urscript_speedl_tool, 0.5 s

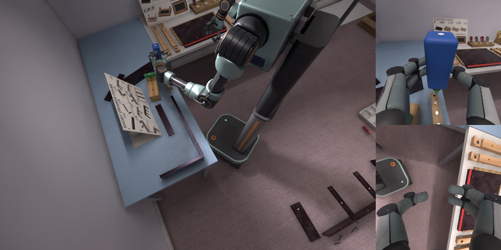R 92 823 1014, -36 93 4, -56 -25 79, 35, tips 0 -27 129, 12 26 131, -12 26 131. L -254 810 879, -23 23 95, 97 0 24, 35, tips 0 26 145, 12 -26 146, -12 -26 146. Base. Camera 1043, -7 91 41, 100 7 0

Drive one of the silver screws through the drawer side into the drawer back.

speedl(in_tool([0.000, 0.000, 0.000, 0.00, 0.00, 0.00]), a=5) # right
rq_move(184) # right
set_thumb([0.000, 0.000, 0.000]) # right
set_index([0.000, 0.000, 0.000]) # right
set_middle([0.000, 0.000, 0.000]) # right
speedl(in_tool([-0.007, -0.001, 0.001, 0.00, 0.00, 0.00]), a=5) # left
rq_move(215) # left
set_thumb([0.000, 0.000, 0.000]) # left
set_index([0.000, 0.000, 0.000]) # left
set_middle([0.000, 0.000, 0.000]) # left
set_base([0.000, 0.000, 0.000])
